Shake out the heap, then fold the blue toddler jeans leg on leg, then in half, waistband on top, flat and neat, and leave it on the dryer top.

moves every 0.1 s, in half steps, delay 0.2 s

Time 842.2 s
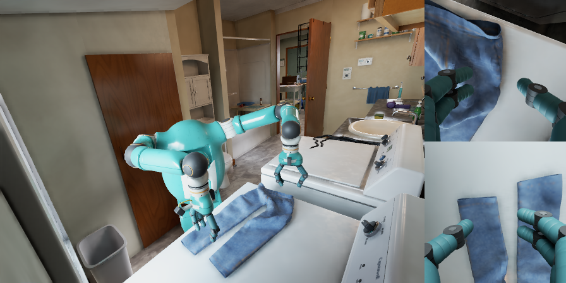C520 R480619371500600500441500581051t500465645i512533647m488534646e421566417 L566618427500600500589500454052t500535645i512466647m488466646e587559500

R481500495500506500500 L492498478500506500500 B499495514
R479502497500506500500 L491500476500506500500 B499495516
R476500496500506500500 L489500475500506500500 B499494518
R475500495500508500500 L490500472500508500500e485496473 B499493519
R472500495500508500500 L488500471500508500500 B499493521
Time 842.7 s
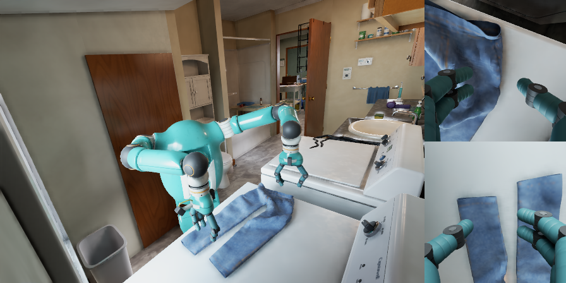C520 R480619371500600500441500581051t500465645i512533647m488534646e419565414 L567618427500600500589500454052t500535645i512466647m488466646e583559501

R469500494500508500500 L487498469500508500500 B499493521
R471502496500510500500 L487502469500510500500 B499492522
R472500495500510500500 L487500466500510500500 B499492523
R469500494500508500500 L486498465499510498500 B499492524
R468500496500510500500 L487500466499508498500 B498492524
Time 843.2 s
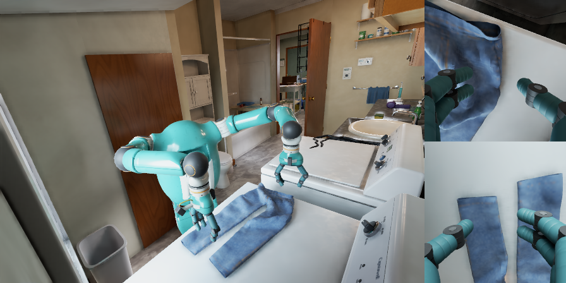C520 R480619371500600500441500581051t500465645i512533647m488534646e416565409 L567618427500600500589500454052t500535645i512466647m488466646e577559502

R469500494500510500500 L487500466500508500500 B498492524
R469500494500508500500 L486500468500510500500 B499492523
R469500494500508500500 L486500468500510500500 B499492523
R471500493501510502500 L487500466500508500500 B499492523
R472500495501510502500 L489500468500508500500 B499492522
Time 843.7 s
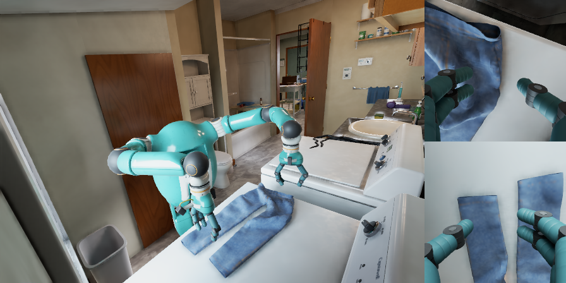C520 R481619372500600500441500580051t500465645i512533647m488534646e413564403 L567618427500600500589500454052t500535645i512466647m488466646e569560503

R471498496500508500500 L488500471500508500500 B499493521
R473500496500508500500 L490500472500508500500 B499493520
R476500496500506500500 L491500474499508498500 B499494518
R478500495500506500500 L491500476499506498500 B499494516
R481500495500506500500 L490500479500506500500 B499495515
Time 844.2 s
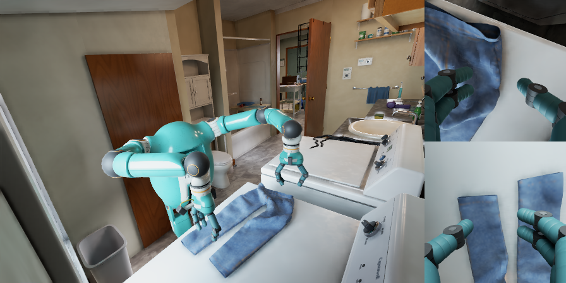C520 R481619372500600500441500581051t500465645i512533647m488534646e411563398 L567618427500600500589500454052t500535645i512466647m488466646e562562502

R483500496500506500500 L493500482500506500500 B499495514
R485500497 L494500484500504500500 B499496512
R489500499500504500500 L497500487500504500500 B499497510
R492500499 L497500490 B500498507
R494500500 L498500494 B500498505
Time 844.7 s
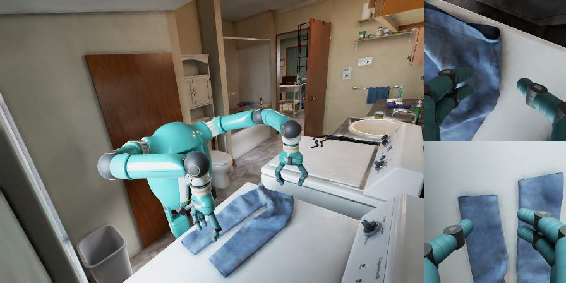C520 R481619372500600500440500580051t500465645i512533647m488534646e410563394 L567618428500600500589500454052t500535645i512466647m488466646e557562502

R496500498 L500500494
B500500501
hold
hold
hold
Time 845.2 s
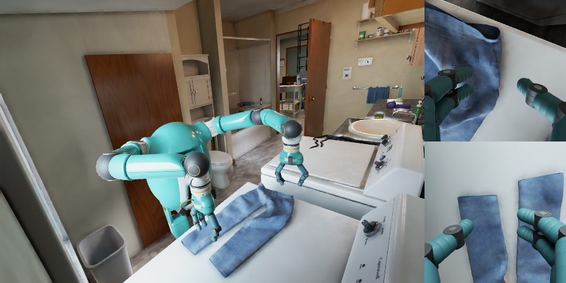C520 R481619371500600500440500580051t500465645i512533647m488534646e409563393 L567618428500600500589500455052t500535645i512466647m488466646e556563502

hold
R503502497 L499504498
R508504494 L499508498
R514508488 L499512496
R517512486 L498516494
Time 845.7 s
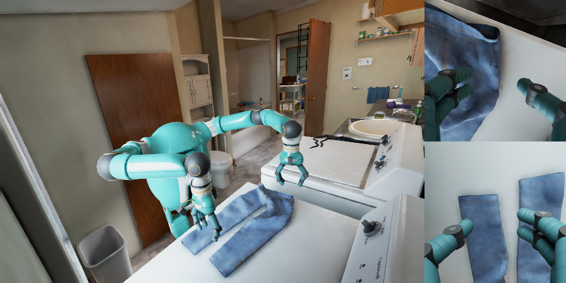C520 R482619371500600500440500580051t500465645i512533647m488534646e410563393 L567619428500600500589500455052t500535645i512466647m488466646e556563502

R521514482 L498520494501500502500
R523516481501500502500 L498522494
R523518481 L498524494
R520522483 L498526494
R517522486 L498526494
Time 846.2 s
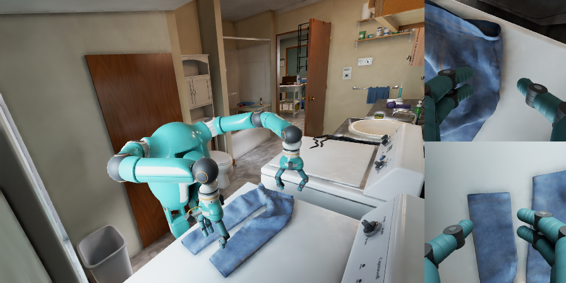C520 R487622367499600501440499580051t500465645i512533647m488534646e417566394 L567624426499600500589501455052t500535645i512466647m488466646e555565500

R515522487 L497524497501498502500
R514522488 L499524498
R512524493500500500500 L499524498
R509524495 L499524498
R506526495 L499524498
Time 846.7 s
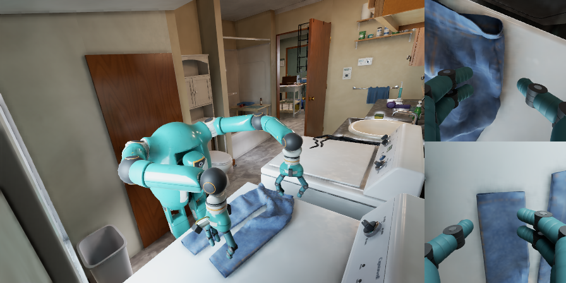C520 R491628363499600501440499580051t500465645i512533647m488534646e424570395 L566631425499600501590502456052t500535645i512466647m488466646e555569499

R505528496 L499526498
R503530497 L499526498
R503530497 L500526500
R503530497 L500524500
R503528500 L500522500
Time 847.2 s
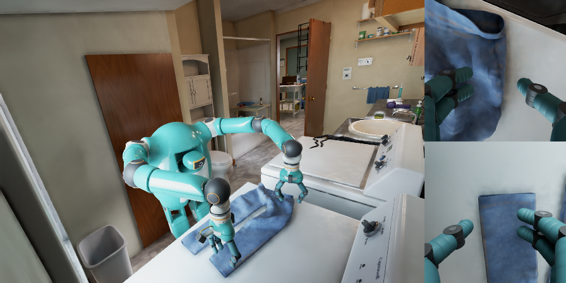C520 R493636362499600501440499580051t500465645i512533647m488534646e427574396 L566638425499600501590502456052t500535645i512466647m488466646e555572498

R503524500 L500518500
R500520500 L500514500
R499514498 L500510500
hold
R500502500
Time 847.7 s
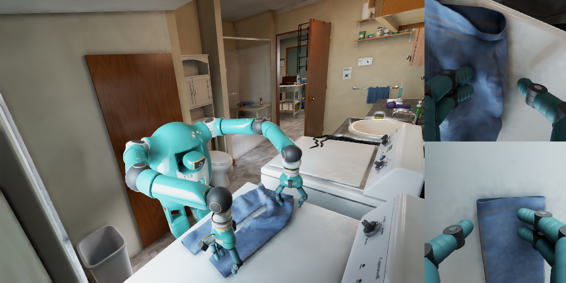C520 R493643362499600501440499580051t500465645i512533647m488534646e428578396 L566643425499600501590502456052t500535645i512466647m488466646e555575498

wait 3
R500502500 L500502500
R500504500 L500504500
R500506500 L500506500
R500506500 L500506500
R500504500 L500506500
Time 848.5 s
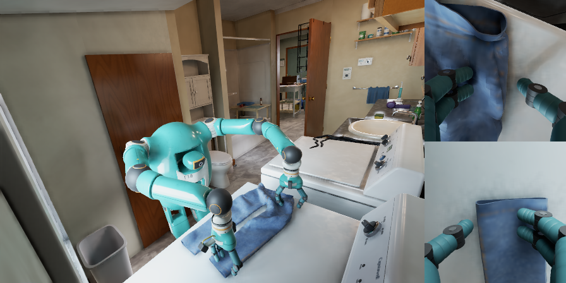C520 R493644362499600501440499580051t500465645i512533647m488534646e428578396 L566644425499600501590502456052t500535645i512466647m488466646e555576498

R500504500 L500506500
R500506500 L500506500
R500506500 L500506500
R500506500 L500506500
L500506500
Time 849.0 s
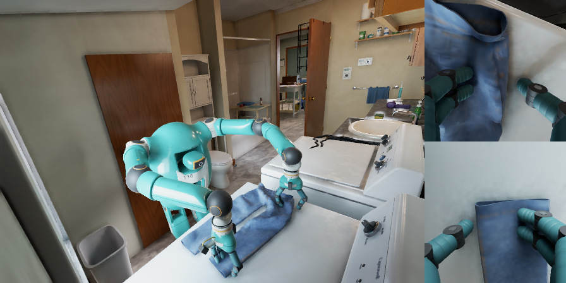C520 R493645362499600501440499580051t500465645i512533647m488534646e428579396 L566645425499600501590502456052t500535645i512466647m488467646e555577498

R500504500
L500506500m500499501
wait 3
R502502499i500501500
R502504499
Rm500500501
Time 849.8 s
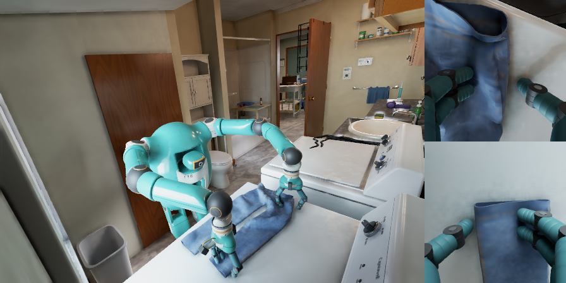C520 R493646362499600501440499580051t500465645i512533646m488534646e428580396 L566645425498600501590502456051t500535645i512466646m488467646e555577498

Li500500501m500498501
R500504500500500500500
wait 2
Rt500504500i500497500m500496500 Lt500496500i500505500m500503500
Rt500505500i500496500m500495500 Lt500495500m500505500
Rt500505500i500496500m500495500 L500504500i500505500
Rt500505500i500496500m500495500 Lt500495500i500505500m500505500
Rt500505500i500496500m500495500 Lt500495500i500505500m500505500
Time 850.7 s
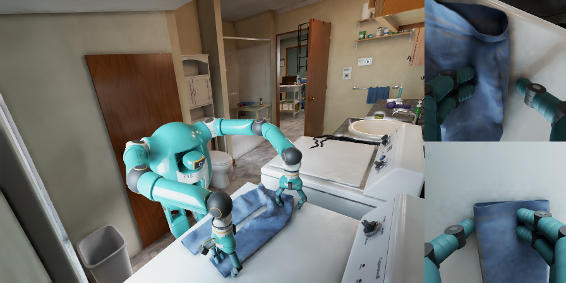C520 R493646362499600502440498580047t500468646i512532646m488532647e428580396 L566645425498600501590502456047t500532645i512468647m488468646e555577498

Rt500505500i500496500m500495500 Lt500495500i500505500m500505500
Rt500505500i500496500m500495500 Lt500495500i500505500m500505500
Rt500505500i500496500m500495500 Lt500495500i500505500m500504500
Rt500505500i500496500m500495500 Lt500495500i500505500m500504500
R500506497t500505500i500496500m500495500 L502506499t500495500i500505500m500504500
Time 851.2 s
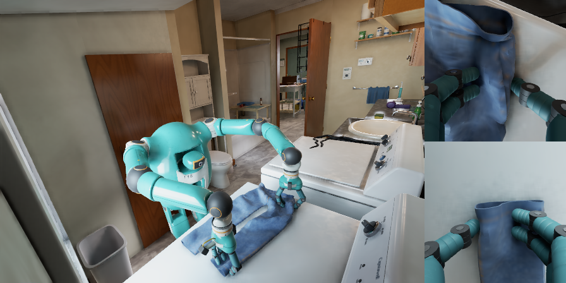C520 R493646362499600502440498580035t500475646i512527646m488526646e428580396 L565645425498600501590502456034t500525645i512474647m488475646e555577498

Rt500505500i500496501m500496500 Lt500495500i500505500m500504500
Rt500505500i500496501m500496501 Lt500495500i500505500m500504500
Rt500505500i500496501m500496501 Lt500495500i500505500m500504500
Rt500505500i500496500m500496500 Lt500495500i500505500m500504500
Rt500505500i500495500m500495500 L503508500t500495500i500505500m500504500
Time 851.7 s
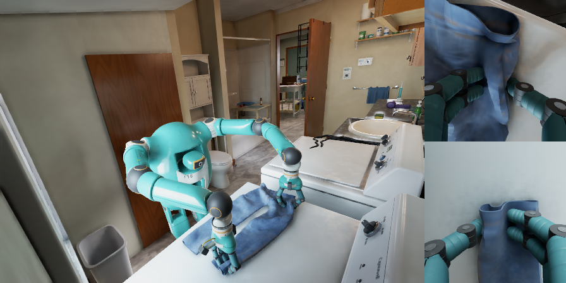C520 R493646362499600502440498580022t500482646i512521646m488521646e428580396 L565645425498600501590502456022t500518645i512480647m488480646e555577498

Rt500505500i500495500m500495500 Lt500495500i500505500m500504500
Rt500505500i500496500m500495500 L503506500t500495500i500505500m500504501
Rt500506500i500496500m500495500 Lt500495500i500505500
Rt500506499i500496500m500495500 Lt500495500i500505500m500504500
Rt500506499 Lt500495500i500505500m500505500
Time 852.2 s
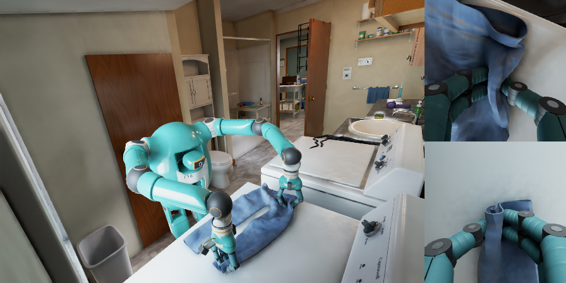C520 R493646362499600501440498580009t500488646i512514646m488515646e428580396 L565645425498600501590502456010t500512646i512485646m488484646e555577498

Rt500506499i500496500m500496500 Lt500494500i500505500m500505500
Rt500501499i500495500m500495500 Lt500494499i500505500
Rt500501499 Lt500494499i500506500m500505500
Rt500507497i500496498m500496498 Li500506499m500505500
Rt500518492i500490495m500489495 Lt500498499i500502499m500506500
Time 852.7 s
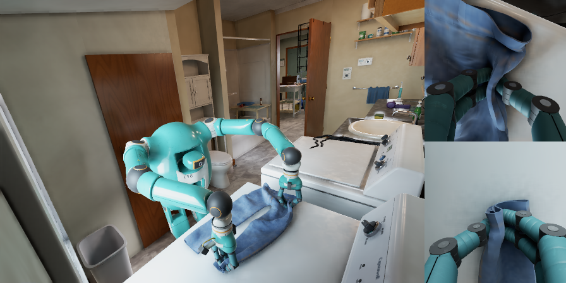C520 R493646362499600501440498580003t500491646i512512647m488511647e428580396 L565645425498600501590502456000t500506646i512490647m488489647e555577498

Rt500527485i500483491m500483491 L504508499t500496498i500504498m500502499
Rt500527484i500481491m500480491 Lt500486493i500511495m500509496
L503506500t500477487i500518492m500516492
Rm500481491 Lt500472482i500523489m500521490
L503506500500500500500
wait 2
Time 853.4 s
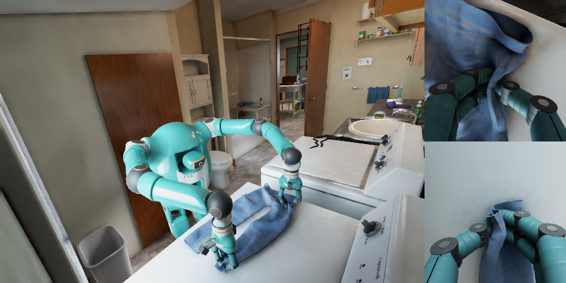C520 R493646362499600501440498580000t500495645i512510646m488510646e428580396 L565645425498600501590502455000t500504646i512492647m488491646e555577498

hold
hold
hold
L503508500
R500508497
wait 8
R499506498
hold
L503506500
hold
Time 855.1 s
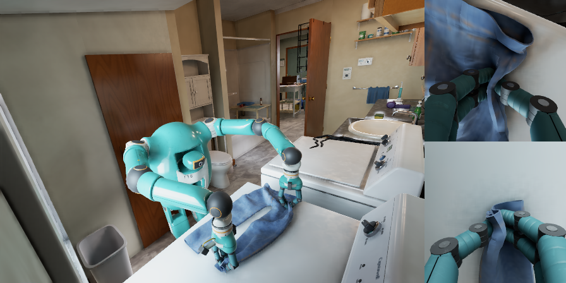C520 R493646362499600501440498580000t500494645i512510646m488510646e428580396 L566645425498600500590502456000t500504646i512492647m488491646e555577498

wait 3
R500502497 L501500502
R499496498 L501494502500502497500
R499486498499500498500 L500484503499502496500
R499476498496500498500 L500474506499502496500
R498470501496500498500 L498470507497504497500
R497468503 L495470507498504494500
R497470500497498497500 L495472509498504494500
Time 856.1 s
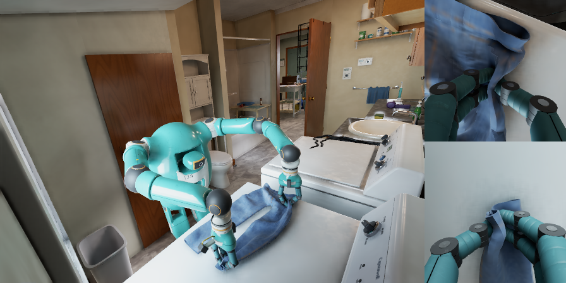C520 R493643362500600500440500580000t500495645i512510646m488510646e426578395 L566641425501600500589499454000t500504646i512492647m488491646e556574499

R497472500 L493476511498506494500
R494472502495498497500 L490478513496508493500
R494472505492498494500 L486478514495510494500
R489472509492498494500 L484480516495510494500
R487472513492498494500 L486484517496508493500
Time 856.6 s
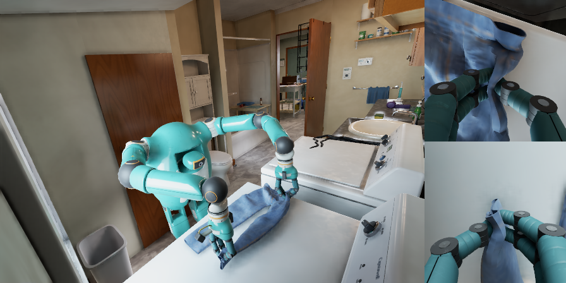C520 R492634362502600497439504579000t500495645i512510646m488510646e422573394 L564634428507600497586493450000t500504646i512492647m488491646e559568505

R486474514491498492500 L484486518496508493500
R484478516491498492500 L481488518496510493500
R483482517492498494500 L483494517495510494500
R481488518492498494500 L484498518495510494500
R481496518492498494500 L484500518495510494500
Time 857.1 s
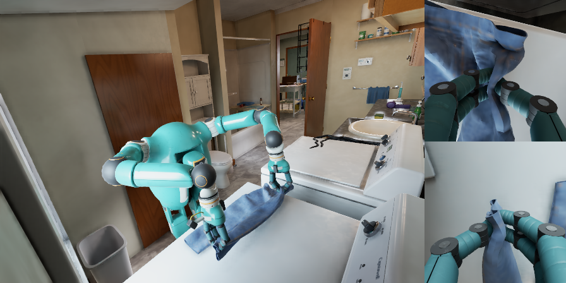C520 R489627366510599488438516577000t500495645i512510646m488510646e411567392 L560629432513599491580484443000t500504646i512492647m488492646e561564512

R481500518492498494500 L483498517495510494500
R480502520492498494500 L483500517496510495500
R478502521491498492500 L484500518496510495500
R477502522491496492500 L483500520495510494500
R475500523492496494500 L483500520495510494500
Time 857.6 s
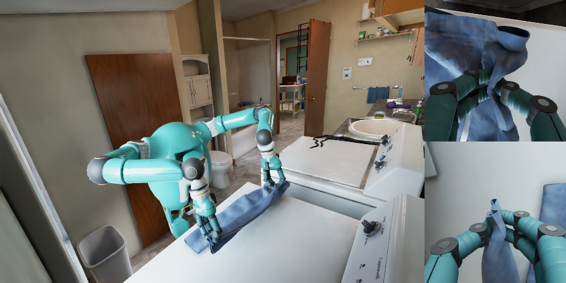C520 R484625371516597480438526574000t500495645i512510646m488510646e401565391 L555628437518597484574476437000t500504646i512492647m488492646e563562518

R475500526494498492500 L481500518496508495500
R475502526494498492500 L484500518496508495500
R475502523493498495500 L483500517496508495500
R480500520493498495500 L486500514496508495500
R484500516496498495500 L491502511497506497500
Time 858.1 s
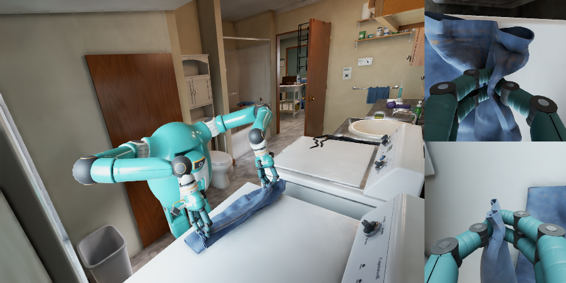C520 R478625377524593473438536570000t500495645i512510646m488510646e390564392 L551628442521595478566469432000t500504646i512492647m488492646e565561524

R488502510497498497500 L494502508499504498500
hold
hold
L500500500500500500500
hold
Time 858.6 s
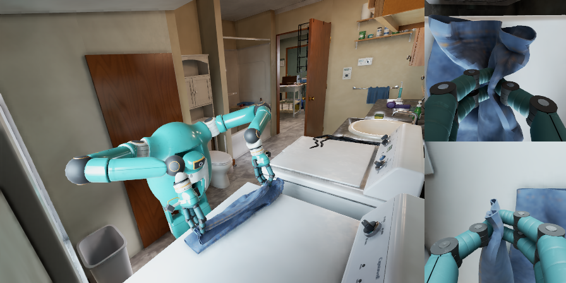C520 R474625381528591470438541567000t500495645i512510646m488510646e384564393 L548628444523594475562466430000t500504646i512492647m488492646e565560527

hold
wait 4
R498498501497500497500 L500500500497500497500
R498498501493500495500 L498500501496500495500
R497498503491500492500 L498500504493500495500e498494504
R497498503488500489500e483494504 L498502504491500492500
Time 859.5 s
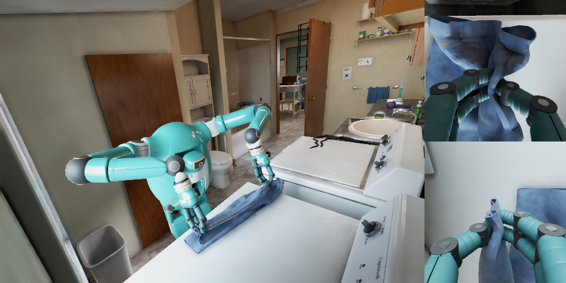C520 R474625381528591469439542567000t500495645i512510646m488510646e384564393 L548628444524594474562465430000t500504646i512492647m488492646e565560527

R496496501486500486500 L497502505488500489500
R496496501483500486500 L494500505487498487500
R495496504483502486500 L494500505487498487500
R495498504484502484500 L495502507488500489500
R497498503483500483500 L494504508487500487500
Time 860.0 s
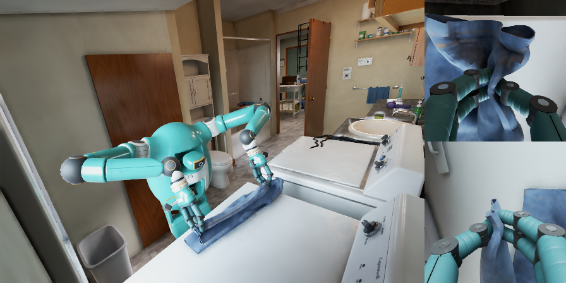C520 R474624381537583459444556561000t500495645i512509645m488510646e379564393 L547628445531589466559453434000t500504646i512492647m488492646e566560529

R497498503482500484500 L494504508487500487500
R497500503482500484500 L494504508487500487500
R497500503483500483500 L494502508487498487500e499502498
R495500504484500484500 L489504509487498487500
R495500504483500486500 L489504509487500487500
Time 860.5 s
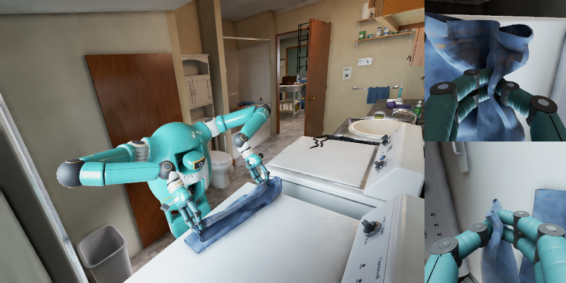C520 R473623382549569446454573551000t500495645i512509645m488510646e375567394 L546628447541579455553439441000t500504646i512492647m488492646e566562530

R497504503482500484500 L489512512488500489500
R498500504482500484500 L489508512488498489500
R498500504486500486500e490540498 L491508511488498489500
R498500501489500491500e486556499 L491506508489500491500
R497502500493500495500e486558502 L494504505
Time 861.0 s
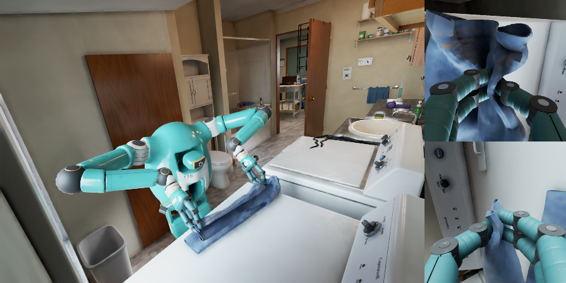C520 R473623382558551436465586538000t500495645i512509645m488510646e372573394 L544630449550568447547427450000t500504646i512492647m488492646e567565528

Re487552503
R500500500e490550503
Re491550505
Re492552506
Re494554508
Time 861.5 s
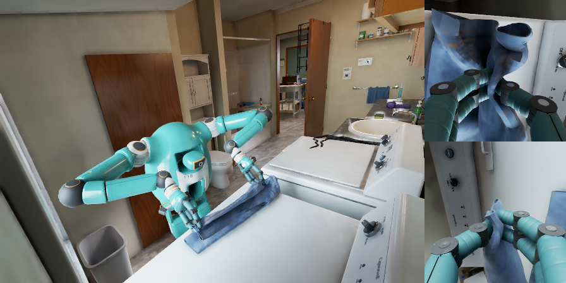C520 R472623383560545434469589533000t500495645i512509645m488510646e369587394 L542631450553564444544423453000t500504646i512492647m488492646e567568527

Re498558510
Re497560513
Re500562516 L500500500499500498500
Re503564516
Re504562517
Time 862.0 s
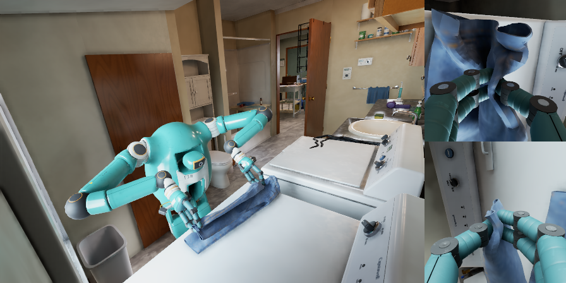C520 R473623383560545434469589533000t500495645i512509645m488510646e367602397 L543631450553564444544423453000t500504646i512492647m488492646e567567527

R500498500499500498500e500514506 L498500504499498498500
R499494498496500495500e492460491 L497498505497498497500
Re491458489 L497502503497500497500
hold
hold
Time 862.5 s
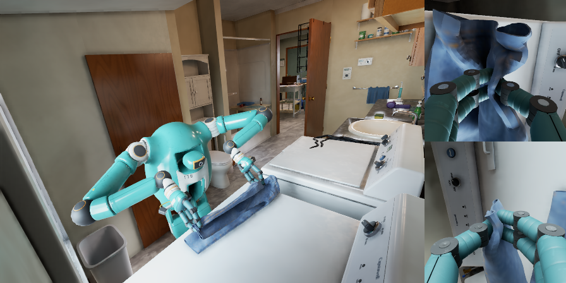C520 R473622383561544434470590532000t500495645i512509645m488510646e367609399 L542630451554562443543422455000t500504646i512492647m488492646e567568526

hold
hold
hold
L501500502
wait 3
R498508501507502505500 L500504503
R498516501512502511500 L500506503
R500518503511500509500 L498508501
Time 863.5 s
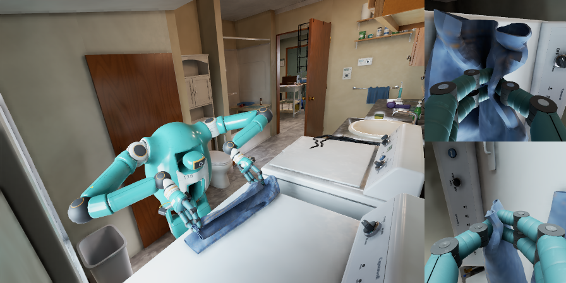C520 R472623383561543434471590532000t500495645i512509645m488510646e367606398 L542631451554561443542421455000t500504646i512492647m488492646e567569526

R498518501508500506500 L498508501501500502500
R497522503504500505500 L498508504
R495522504503500503500 L498506504
R495522504504500505500 L498508504
R495520504504500505500 L497506503
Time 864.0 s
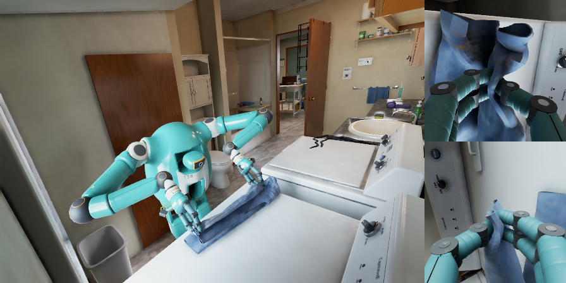C520 R472628383557553437465585539000t500495645i512509645m488510646e368607397 L542633451554562443543422455000t500504646i512492647m488492646e567570526

R495518504505500503500 L497506503501500502500
R497516505505500503500 L498506504e497496497
R495514507504500505500 L498506504501500502500
R495514507505500506500 L495506504504500502500
R492512506507498505500 L497506505
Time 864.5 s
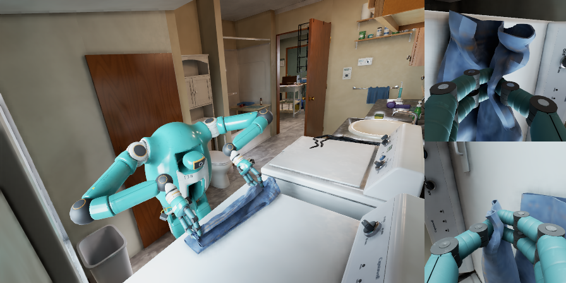C520 R471633385555557439462582542000t500495645i512509645m488510646e368608398 L541635452554563444543422454000t500504646i512492647m488492646e567571526

R492510506505498503500 L497504505503500503500
R492508509505500506500 L495506507503500503500
R492508509505500506500e500490497 L495504507503500503500
R492508509507498505500 L494504508
R492506509505498503500 L490504506503500503500e498490494
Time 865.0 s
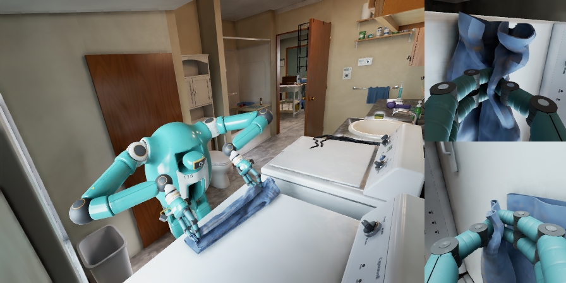C520 R469636387553563443457578546000t500495645i512509645m488510646e367608398 L540636454552565445545424452000t500504646i512492647m488492646e567571525

R491504511504500505500 L484508503503502503500e481442469
R489502509504500505500 L491504505503500503500e460392452
R492502506505500503500 L504498507e463408468
Le484460490
R501500502500500500500
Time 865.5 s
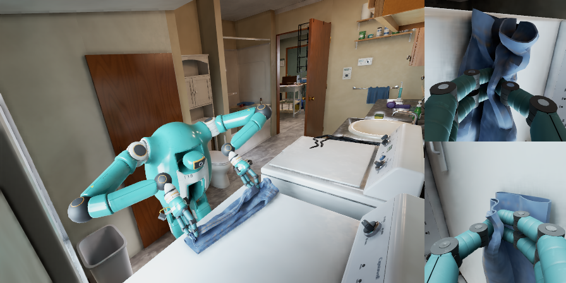C520 R466638390550567446454574549000t500495645i512509645m488510646e366606398 L537638455550568446546426451000t500504646i512492647m488492646e563559520

hold
hold
hold
hold
hold
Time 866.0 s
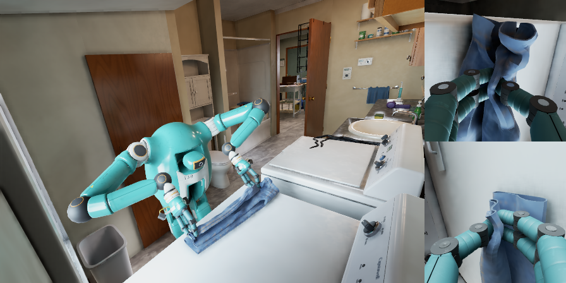C520 R466638390550568447453573550000t500495645i512509645m488510646e366605398 L538638456550568447547427450000t500504646i512492647m488492646e561554519

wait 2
R502500499t500520488i500486494m500485493 L500500497t500479486i500517491m500515492
R506502498t500502496i500499498m500498498 L499502496t500497495i500502496m500501497
R506502498t500484500i500512501m500512500 L499502496t500517499i500487499m500487500
Rt500479501i500516501m500516501 L500502497t500522500i500482500m500483501
R502500499t500477501i500517501m500517501 L500500497t500525501i500480501m500481501
Rt500488501i500509501m500509501 Lt500513501i500489501m500490501
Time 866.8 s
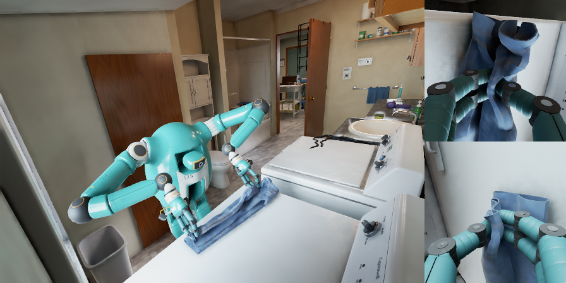C520 R467639390550568447453573550003t500492644i512512645m488512645e367606397 L538638455550568447547427450000t500506644i512491645m488490645e561554518

R500500500501500502500t500496500m500503500 L500498500501500502500i500496500m500496500
R500498500t500501500 Lt500499500
R500496500 Lt500499500i500501500m500501500
R500498500501500502500i500499500 L500498500501500502500
R500498500503500503500 L500498500504500502500
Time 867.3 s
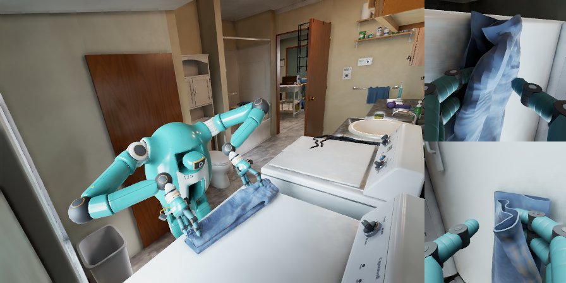C520 R467638389550569447453572550037t500472646i512527647m488526647e368606397 L538638455550569447547428450038t500528645i512474646m488473646e561554518

R500496503505500503500 L500498500505500503500
R498496504507500505500 L497498503505500506500
R494496505506500508500 L494496505506500508500
R491496508506500508500 L491496508509500508500
R488496510508500506500 L491496511509500508500
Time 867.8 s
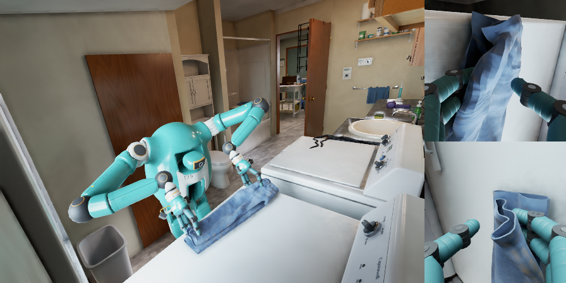C520 R467638390548572450451569553036t500473646i512526647m488526647e369605397 L538637455548572450549431448036t500527645i512474646m488474646e561552520

R487496513508500506500 L487496513508500509500
R486496514509500508500 L486496514508500509500
R485496513509500508500 L486496514509500508500e494484508
R485496513506500508500 L487496516508500506500e492482506
R486496512506500508500 L489496515508500506500
